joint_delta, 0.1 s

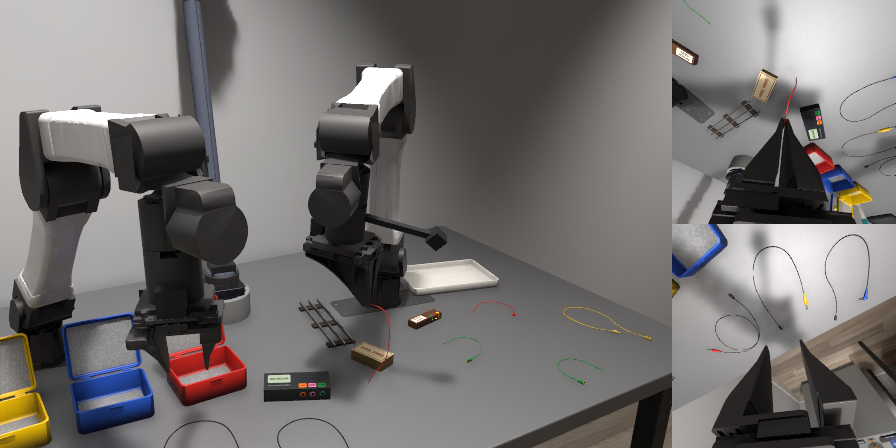R joints 23 33 52 89 92 37, 418 -129 158, 11 1 -99, 24 97 3, 40. L joints 39 3 98 83 86 -99, 294 153 133, -10 -2 -99, 67 -74 -6, 4. Camera 1061 -219 532, -88 36 -32, 38 92 2

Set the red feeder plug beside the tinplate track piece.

L536489548472499446496
